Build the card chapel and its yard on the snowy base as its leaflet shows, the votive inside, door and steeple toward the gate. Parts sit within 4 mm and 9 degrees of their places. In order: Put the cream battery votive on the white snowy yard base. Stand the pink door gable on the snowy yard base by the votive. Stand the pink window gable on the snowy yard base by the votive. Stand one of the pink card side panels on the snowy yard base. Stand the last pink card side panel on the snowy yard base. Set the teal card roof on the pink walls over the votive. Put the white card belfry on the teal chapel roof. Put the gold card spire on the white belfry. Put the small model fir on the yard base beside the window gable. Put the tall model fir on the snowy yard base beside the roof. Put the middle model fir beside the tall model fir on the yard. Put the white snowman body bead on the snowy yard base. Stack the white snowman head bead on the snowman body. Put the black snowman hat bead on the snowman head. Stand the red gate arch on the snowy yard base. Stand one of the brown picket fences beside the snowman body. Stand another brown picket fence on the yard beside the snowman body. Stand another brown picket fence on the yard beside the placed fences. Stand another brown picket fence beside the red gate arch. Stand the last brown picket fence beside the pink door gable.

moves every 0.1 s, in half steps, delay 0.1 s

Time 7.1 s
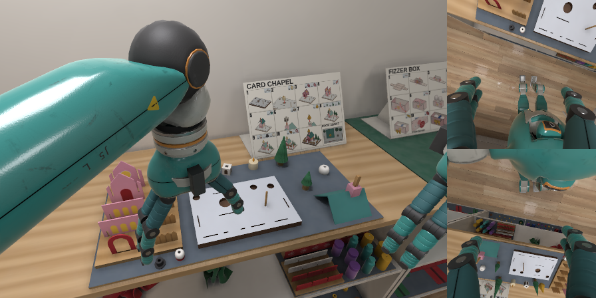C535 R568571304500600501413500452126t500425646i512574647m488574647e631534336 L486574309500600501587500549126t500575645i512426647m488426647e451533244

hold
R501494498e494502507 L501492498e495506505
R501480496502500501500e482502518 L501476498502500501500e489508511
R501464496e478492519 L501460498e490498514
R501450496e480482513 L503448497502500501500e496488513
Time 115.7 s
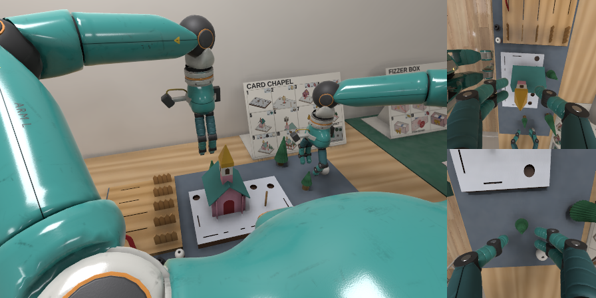C535 R565624402501600500476500597042t500470645i512529647m488529647e628550368 L482582375500600499476501597043t500530646i512471647m488471647e427519325

L407526475
L409526478502500500500e446512442
L409528478
L407526477
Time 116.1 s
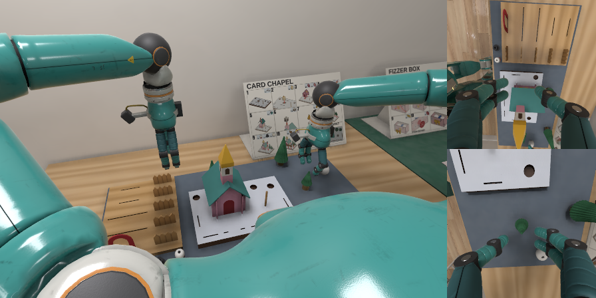C535 R565624402501600500476500597042t500470645i512529647m488529647e628550368 L462588370500600500476500597043t500530646i512471647m488471647e414523313

L407526475
L411526478
L418524480
L432522483
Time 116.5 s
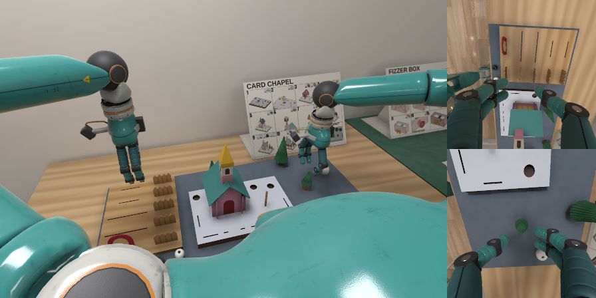C535 R565624402501600500476500597042t500470645i512529647m488529647e628550368 L441594365500600500476500597043t500530646i512471647m488471647e404527300

L446522487
L467524492
L484520496502500500500
L494512499
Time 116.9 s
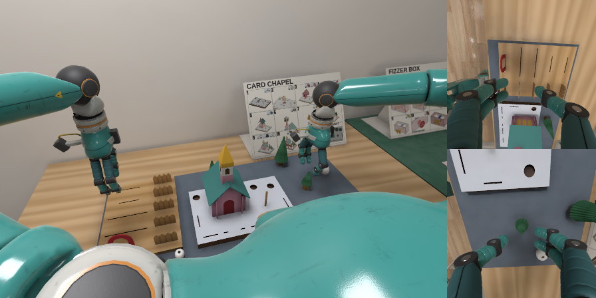C535 R565624402501600500476500597042t500470645i512529647m488529647e628550368 L429599362500600500476500597043t500530646i512471647m488471647e401531293

L498504500
hold
hold
hold
R498510500t500502500i500498500m500498500
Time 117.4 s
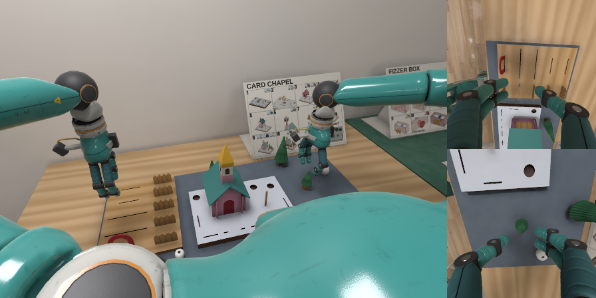C535 R565624402501600500476500597042t500470645i512529647m488529647e628550368 L428600361500600501476499597043t500530646i512471647m488471647e400531292

R499518498500498498500t500507499i500495499m500495499
R500522498t500502500i500498500m500498500
R500522500t500508499i500494499m500494499
R500532500t500499500i500500501m500500501
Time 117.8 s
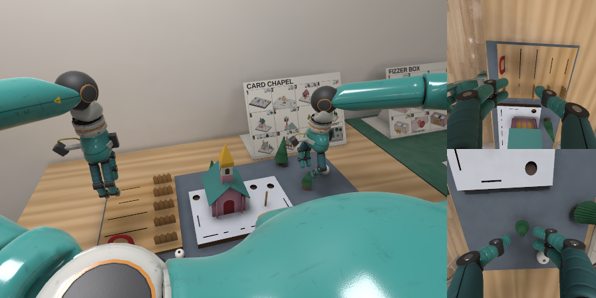C535 R565628401502600500476500597035t500474645i512526646m488526646e628551369 L428600361500600501476499597043t500530646i512471647m488471647e400531293

R500542500
R500538500i500502500m500502500
R500526500
R500518500
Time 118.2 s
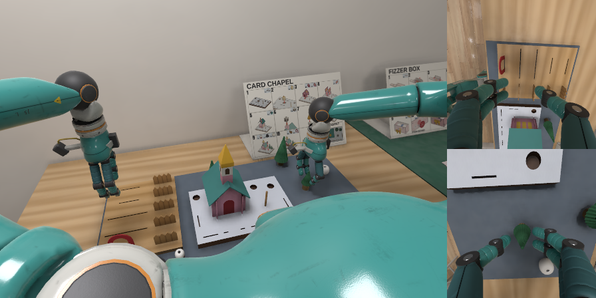C535 R564636401502600500475500597035t500474645i512526647m488526647e627555370 L428600361500600501476499597043t500530646i512471647m488471647e400531293

R500512500
hold
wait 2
Rt500504500i500496500m500496500
hold
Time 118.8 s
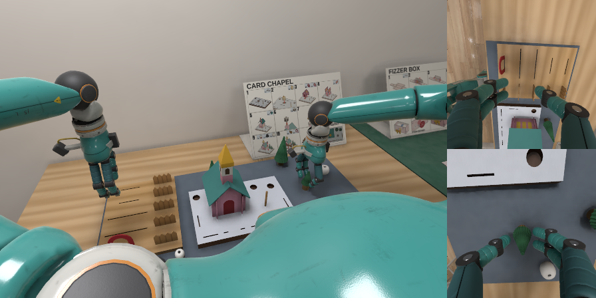C535 R564638401501600500476500597036t500473645i512526646m488526646e627557370 L428600361500600501476499597043t500530646i512471647m488471647e400531293

Ri500496500m500496500
Rt500504500i500496500m500496500
Ri500496500m500496500
Rt500504500i500496500m500496500
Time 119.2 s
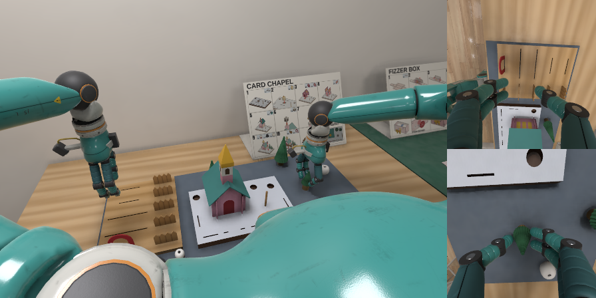C535 R564638401501600500476500597026t500478645i512521646m488521646e627557370 L428600361500600501476499597043t500530646i512471647m488471647e400531293

Rt500504500i500496500m500496500
Ri500496500m500496500
Rt500504500i500496500m500496500
Rt500499500i500501500m500496500
